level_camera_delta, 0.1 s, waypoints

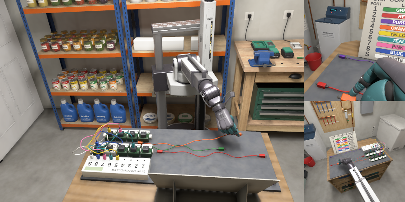R 357 822 951, 57 82 -9, -16 0 -99, 0, tips 16 38 122, 17 60 122, 7 32 71, -8 28 65, -17 31 57. Base. Camera 925, -4 54 84, 100 7 0

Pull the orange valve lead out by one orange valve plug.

R518479498500496501500t504525488i504476491m500500498r500500499l501499501 B500500500
